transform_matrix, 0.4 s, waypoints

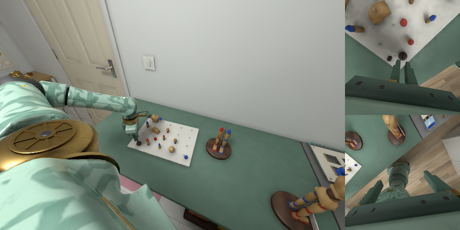R 378 -161 403, 0 1 -100, 0 -100 -1, 110. L 267 508 74, -1 0 -100, -54 -84 0, 13. Base. Head 48 40. Camera 128 64 588, 51 57 -64, 74 -67 0
right matrix: 1.000 0.000 -0.002 0.378 0.000 -1.000 0.005 -0.161 -0.002 -0.005 -1.000 0.403; gripper: 0.110
left matrix: 0.840 -0.543 -0.006 0.267 -0.543 -0.840 0.003 0.508 -0.007 0.001 -1.000 0.074; gripper: 0.013
base: 0.000 0.000 0.000
head: 0.838 0.700

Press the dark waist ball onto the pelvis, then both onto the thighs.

right matrix: 1.000 0.000 -0.003 0.379 0.000 -1.000 0.005 -0.162 -0.003 -0.005 -1.000 0.403
left matrix: 0.845 -0.535 -0.007 0.266 -0.535 -0.845 0.002 0.509 -0.007 0.002 -1.000 0.064
